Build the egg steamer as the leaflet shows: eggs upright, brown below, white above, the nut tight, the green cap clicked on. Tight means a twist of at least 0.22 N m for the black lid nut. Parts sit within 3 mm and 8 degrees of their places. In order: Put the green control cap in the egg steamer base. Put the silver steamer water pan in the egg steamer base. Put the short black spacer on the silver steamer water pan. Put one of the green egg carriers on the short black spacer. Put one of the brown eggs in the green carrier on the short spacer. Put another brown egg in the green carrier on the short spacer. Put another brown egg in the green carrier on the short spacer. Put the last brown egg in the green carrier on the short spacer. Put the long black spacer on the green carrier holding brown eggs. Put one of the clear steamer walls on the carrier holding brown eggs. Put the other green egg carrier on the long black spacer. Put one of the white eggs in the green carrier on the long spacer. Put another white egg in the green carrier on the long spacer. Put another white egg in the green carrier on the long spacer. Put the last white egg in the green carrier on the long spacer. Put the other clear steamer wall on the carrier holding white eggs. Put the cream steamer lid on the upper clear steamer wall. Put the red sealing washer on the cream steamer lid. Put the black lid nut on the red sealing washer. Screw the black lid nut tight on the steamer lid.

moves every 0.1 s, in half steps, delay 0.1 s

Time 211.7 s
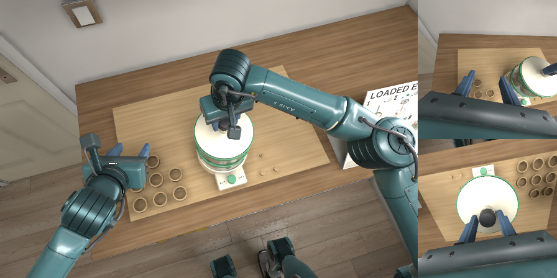C569 R508645317501600500410500456043e575604289 L454633299501569573600501497054e418610193

R500502500500412500500
R500500500500454500500
hold
hold
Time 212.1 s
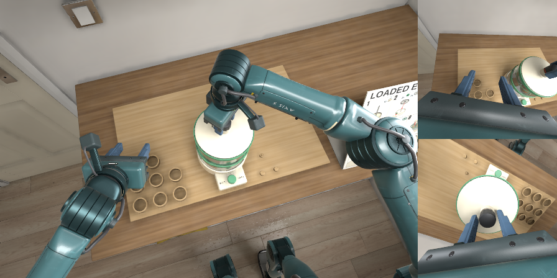C569 R508645317501600499443500418043e575605289 L454633299501569573600501497054e418610193

hold
R500500500500500500460
R500500500500500500460
R500500500500500500462
hold
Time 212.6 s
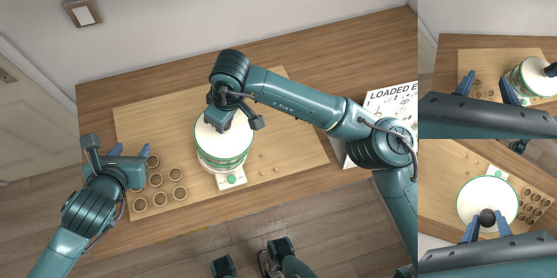C569 R508645317501600500443500418033e575605289 L454633299501569573600501497054e418610193

R500500500500526500500
R500500500500568500500
R500500500500600500500
R500500500500612500500
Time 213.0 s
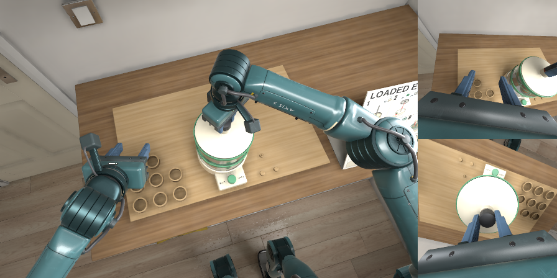C569 R508645317501600500426500432033e575604289 L454633299501569573600501497054e418610193

R500500500500614500500
R500500500500614500500
R500500500501614498500e497490497
R500500500501614498500
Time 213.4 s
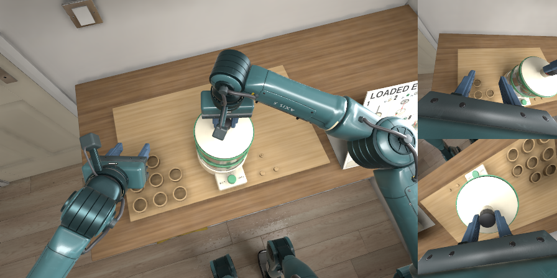C569 R508645317500600500400500507033e576604289 L454633299501569573600501497054e418610193

R500500500501614498500
R500500500501614498500
R500500500499612497500
R500500500498612499500
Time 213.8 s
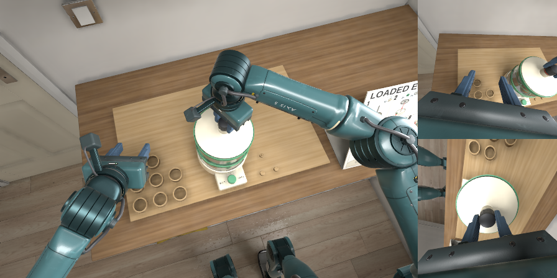C569 R508645317500600500438500578033e576602288 L454633299501569573600501497054e418610193

R500500500498614499500
R500500500498614499500
R500500500498614499500
R500500500498614499500
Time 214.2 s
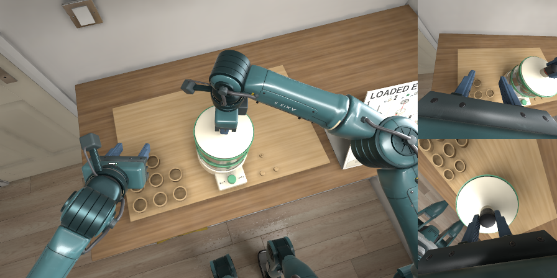C569 R508645317501600500515500599033e576601288 L454633299501569573600501497054e418610193

R500500500498614499500
R500500500498614499500
R500500500498614499500
R500500500500614500500e499486496
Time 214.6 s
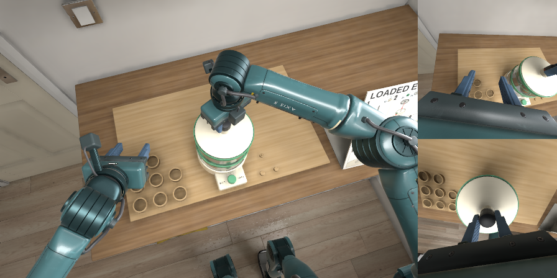C569 R508645317501600500583499556033e576600288 L454633299501569573600501497054e418610193

R500500500500612500500
R500500500500614500500
R500500500500614500500
R500500500500614500500
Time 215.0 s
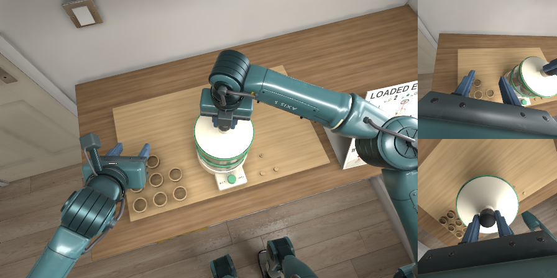C569 R508645317501600500597499477033e576598287 L454633299501569573600501497054e418610193

R500500500500614500500
R500500500500616500500
R500500500500592500500
R500500500500548500500
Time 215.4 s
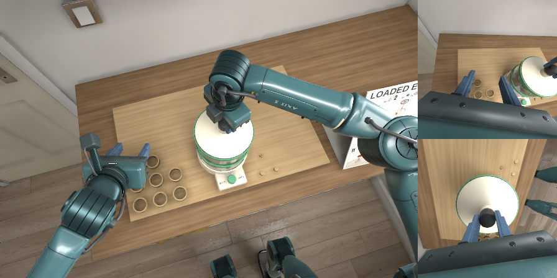C569 R508645317501600500551499414033e576596287 L454633299501569573600501497054e418610193

R500500500
hold
hold
R500500500500504500522
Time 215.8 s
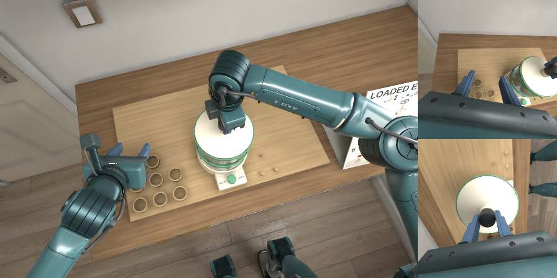C569 R508645317501600500533500405033e576596286 L454633299501569573600501497054e418610193

hold
hold
hold
hold
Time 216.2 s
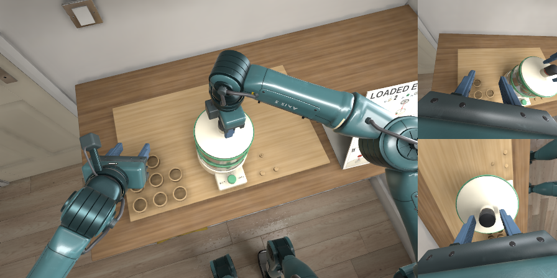C569 R508645317501600500531499405055e576596286 L454633299501569573600501497054e418610193

hold
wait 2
R503474497
R511448491
R537438483
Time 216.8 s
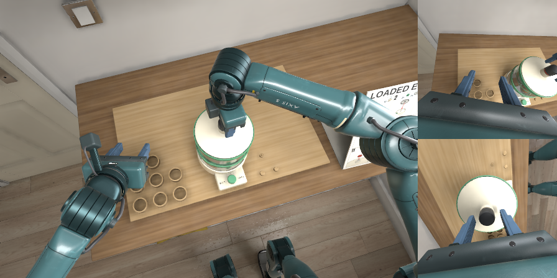C569 R508642317501600500531500405055e576595286 L454633299501569573600501497054e418610193

R568448474
R592464472
R601478469
R597488469
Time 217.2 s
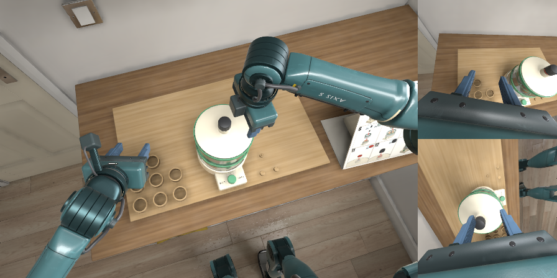C569 R523632312500600500531500405055e590588287 L454633299501569573600501497054e418610193

R584492471
R562494479
R541496486
R519498494
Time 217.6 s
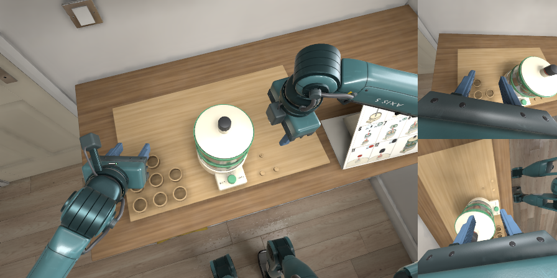C569 R539630306500600500531500405055e609586288 L454633299501569573600501497054e418610193

hold
R500500500
hold
hold
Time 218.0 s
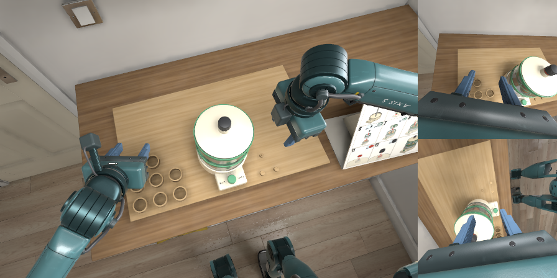C569 R541630306500600499531499405055e612586287 L454633299501569573600501497054e418610193

hold
R500500500
hold
hold
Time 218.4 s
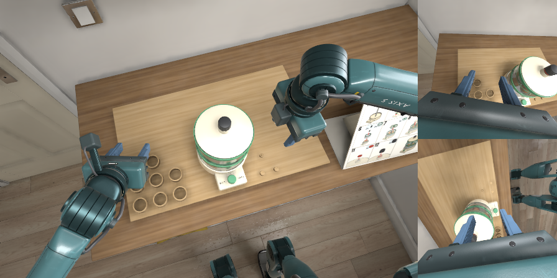C569 R541630306501600499531499405055e612586287 L454633299501569573600501497054e418610193

done
